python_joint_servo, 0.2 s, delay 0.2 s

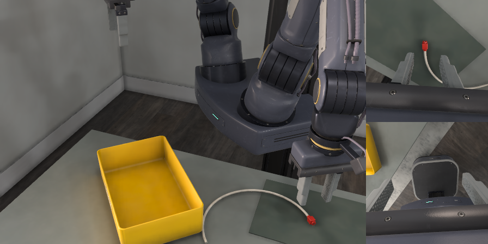R joints -47 39 -10 63 -9 91 39, 440 43 268, 0 0 -100, 0 -100 0, 110. L joints 43 3 -23 111 -9 49 20, 177 521 72, 0 -1 -100, 99 -16 0, 40. Torso joints 412. Camera 600 947 581, -29 -79 -53, -94 34 0
right.servo_j([-0.813, 0.684, -0.172, 1.102, -0.165, 1.588, 0.683])
right.gripper.move(0.110)
left.servo_j([0.746, 0.047, -0.408, 1.939, -0.164, 0.864, 0.352])
left.gripper.move(0.040)
torso.move(0.412)

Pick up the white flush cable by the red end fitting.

right.servo_j([-0.813, 0.684, -0.172, 1.103, -0.165, 1.589, 0.683])
left.servo_j([0.775, 0.126, -0.429, 1.969, -0.118, 0.744, 0.367])
